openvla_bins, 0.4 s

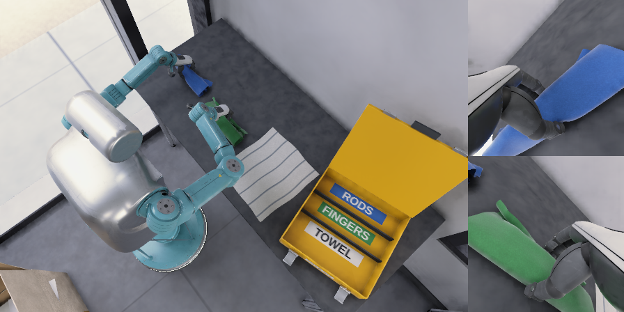R -56 -168 1500, 4 39 92, 79 -58 21, 49, tips 15 6 124, 21 71 126, 4 70 125. L -230 -416 1615, 4 39 92, -79 58 -21, 32, tips 16 -15 125, 22 -62 125, 4 -63 125. Base. Camera 1339, -4 -39 -92

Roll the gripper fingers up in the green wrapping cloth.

128 124 120 128 128 128 92 128 128 128 128 128 128 128 128 128 128 125 119 128 128 128 0 128 128 128 128 128 128 128 128 128 128 128 128
